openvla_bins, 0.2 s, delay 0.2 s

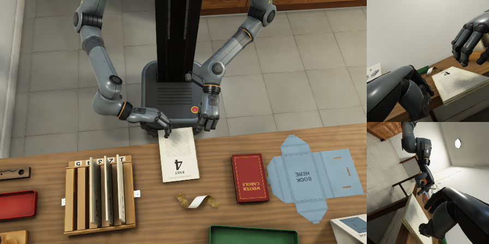R -83 35 1138, 40 73 55, 91 -29 -28, 36, tips 17 21 124, 26 73 125, 6 73 125, -15 73 121. L 63 26 1182, -26 80 54, -17 -58 79, 0, tips 23 -44 80, 24 -47 124, 6 -44 75, -13 -40 67. Base. Camera 1975, 5 -41 -91

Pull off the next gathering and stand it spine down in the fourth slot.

128 128 128 128 128 128 97 128 128 128 128 128 128 128 128 128 128 128 128 128 128 128 128 128 128 0 128 128 128 128 128 128 128 128 128 128 128 128 128 128 128
